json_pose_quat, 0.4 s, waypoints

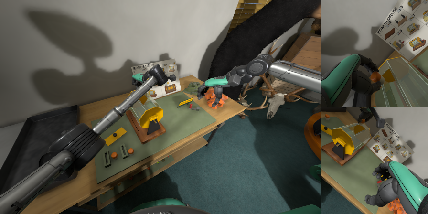R 452 -296 287, 0 1 -100, 86 50 0, 57, tips 15 10 125, 21 83 125, 4 83 125, -13 83 121, -27 86 109. L 618 13 268, 20 36 -91, -92 -26 -30, 23, tips 15 -28 124, 23 -66 125, 7 -66 125, -10 -42 56, -22 -42 51. Base. Head -9 40. Camera 101 -15 605, 73 -12 -68, -16 -99 1
{"right": {"position": [0.452, -0.296, 0.287], "rotation": [0.003, -0.499, -0.867, -0.001], "gripper": 0.057, "thumb": [0.015, 0.010, 0.125], "index": [0.021, 0.083, 0.125], "middle": [0.004, 0.083, 0.125], "ring": [-0.013, 0.083, 0.121], "little": [-0.027, 0.086, 0.109]}, "left": {"position": [0.618, 0.013, 0.268], "rotation": [0.209, -0.795, 0.570, 0.025], "gripper": 0.023, "thumb": [0.015, -0.028, 0.124], "index": [0.023, -0.066, 0.125], "middle": [0.007, -0.066, 0.125], "ring": [-0.010, -0.042, 0.056], "little": [-0.022, -0.042, 0.051]}, "base": [0.000, 0.000, 0.000], "head": [-0.164, 0.705]}

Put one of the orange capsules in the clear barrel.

{"right": {"thumb": [0.015, 0.011, 0.124], "middle": [0.004, 0.082, 0.126], "little": [-0.028, 0.085, 0.109]}, "left": {"position": [0.620, 0.000, 0.269], "rotation": [0.213, -0.802, 0.556, 0.035], "gripper": 0.008, "thumb": [0.015, -0.039, 0.121], "index": [0.022, -0.060, 0.124], "middle": [0.007, -0.061, 0.123], "little": [-0.021, -0.042, 0.051]}, "head": [-0.162, 0.705]}
